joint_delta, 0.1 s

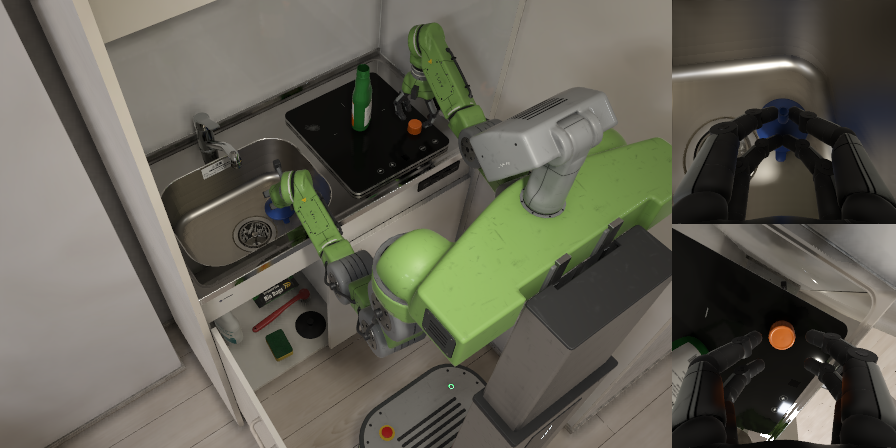R joints 11 37 43 31 122 145 -97, 644 -310 778, 0 0 -100, -88 -48 0, 48, tips 19 -32 147, 18 32 147, -18 32 147, -18 -32 146. L joints -9 14 43 35 18 -65 107, 730 93 621, 58 -10 -81, -16 -99 0, 8, tips 19 11 146, 18 -13 146, -18 -7 146, -18 4 147. Torso joints 638. Camera -276 593 2004, 49 -33 -81, -57 -82 -1

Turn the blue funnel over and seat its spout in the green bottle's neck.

R500500500500500500500499t500500500i500500500m500500500r500500501 L500494517505507480506492t500493497i500512496m500512495r500487494
